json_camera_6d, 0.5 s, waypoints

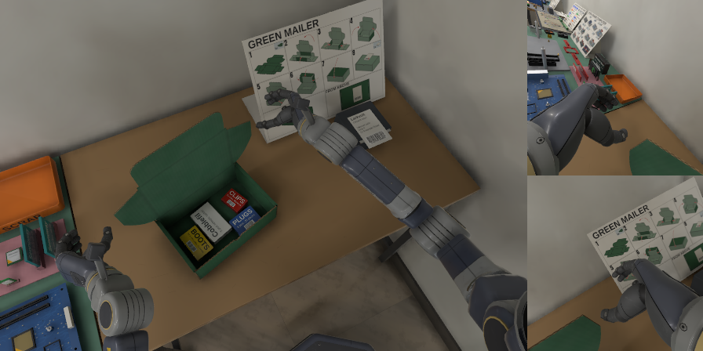R 7 -162 885, -81 3 59, 29 -84 45, 69, tips 15 4 125, 24 89 126, 6 88 125, -10 40 66, -21 39 59. L -364 123 735, -13 -49 86, 99 -14 7, 52, tips 15 -13 124, 21 -80 125, 4 -80 125, -12 -81 122, -28 -83 109. Base. Camera 883, -1 -47 -88
{"right": {"position": [0.007, -0.162, 0.885], "rotation": [-0.514, -0.534, -0.671, 0.292, -0.845, 0.449], "gripper": 0.069, "thumb": [0.015, 0.004, 0.125], "index": [0.024, 0.089, 0.126], "middle": [0.006, 0.088, 0.125], "ring": [-0.010, 0.040, 0.066], "little": [-0.021, 0.039, 0.059]}, "left": {"position": [-0.364, 0.123, 0.735], "rotation": [-0.088, -0.862, -0.500, 0.988, -0.140, 0.068], "gripper": 0.052, "thumb": [0.015, -0.013, 0.124], "index": [0.021, -0.080, 0.125], "middle": [0.004, -0.080, 0.125], "ring": [-0.012, -0.081, 0.122], "little": [-0.028, -0.083, 0.109]}, "base": [0.000, 0.000, 0.000]}

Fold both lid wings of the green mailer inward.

{"right": {"position": [-0.008, -0.161, 0.886], "rotation": [-0.514, -0.535, -0.671, 0.292, -0.844, 0.449], "gripper": 0.052, "thumb": [0.015, 0.014, 0.125], "index": [0.024, 0.080, 0.126], "middle": [0.006, 0.079, 0.126], "ring": [-0.010, 0.040, 0.066], "little": [-0.021, 0.039, 0.059]}, "left": {"position": [-0.362, 0.110, 0.742], "rotation": [-0.087, -0.861, -0.501, 0.988, -0.140, 0.068], "gripper": 0.052, "thumb": [0.015, -0.013, 0.124], "index": [0.021, -0.080, 0.125], "middle": [0.004, -0.080, 0.125], "ring": [-0.012, -0.081, 0.122], "little": [-0.027, -0.083, 0.109]}, "base": [0.001, 0.000, 0.000]}
